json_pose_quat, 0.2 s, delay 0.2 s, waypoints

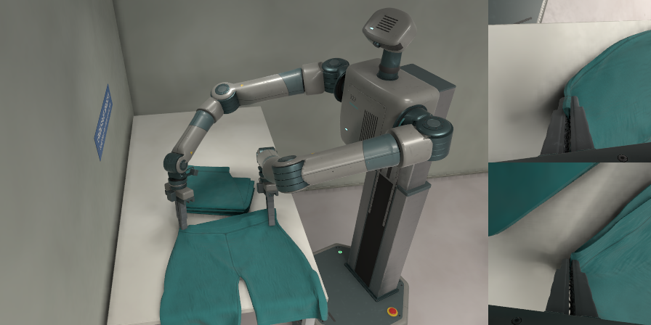R 743 -208 834, 8 25 -97, -28 93 22, 3. L 428 -75 831, 14 43 -89, 27 85 46, 4. Base. Camera 1033 934 2007, -35 -72 -60, -90 44 -1
{"right": {"position": [0.743, -0.208, 0.834], "rotation": [0.056, -0.137, 0.982, 0.119], "gripper": 0.003}, "left": {"position": [0.428, -0.075, 0.831], "rotation": [0.035, 0.150, 0.960, 0.232], "gripper": 0.004}, "base": [0.000, 0.000, 0.000]}

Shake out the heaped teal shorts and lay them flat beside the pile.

{"right": {"position": [0.737, -0.225, 0.824], "rotation": [0.056, -0.136, 0.982, 0.119]}, "left": {"position": [0.422, -0.093, 0.823], "rotation": [0.042, 0.149, 0.955, 0.254]}, "base": [0.000, 0.001, 0.000]}
